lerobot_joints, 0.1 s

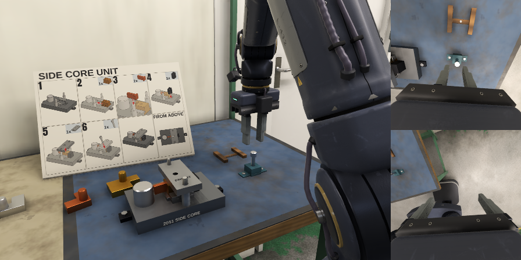R joints -4 7 17 85 -21 96 20, 394 -209 310, 0 0 -100, 0 -100 0, 110. L joints -18 28 -7 99 -19 59 33, 459 159 101, 0 1 -100, 19 -98 -1, 32. Torso joints 487. Base. Camera -128 448 363, 91 -22 -35, -24 -97 -3
{"right_j1.pos": -3.6, "right_j2.pos": 6.7, "right_j3.pos": 17.0, "right_j4.pos": 85.0, "right_j5.pos": -20.8, "right_j6.pos": 95.5, "right_j7.pos": 19.9, "right_grip.pos": 100, "left_j1.pos": -18.1, "left_j2.pos": 27.7, "left_j3.pos": -7.4, "left_j4.pos": 98.9, "left_j5.pos": -19.3, "left_j6.pos": 59.2, "left_j7.pos": 33.1, "left_grip.pos": 29, "t1.pos": 486.6, "forward.pos": 0.0, "left.pos": 0.0, "turn_left.pos": 0.0}

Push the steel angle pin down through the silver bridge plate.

{"right_j1.pos": -3.6, "right_j2.pos": 6.7, "right_j3.pos": 17.0, "right_j4.pos": 85.0, "right_j5.pos": -20.8, "right_j6.pos": 95.5, "right_j7.pos": 19.9, "right_grip.pos": 100, "left_j1.pos": -17.8, "left_j2.pos": 29.0, "left_j3.pos": -7.5, "left_j4.pos": 99.5, "left_j5.pos": -19.4, "left_j6.pos": 57.1, "left_j7.pos": 33.5, "left_grip.pos": 29, "t1.pos": 486.6, "forward.pos": 0.0, "left.pos": -0.1, "turn_left.pos": 0.0}
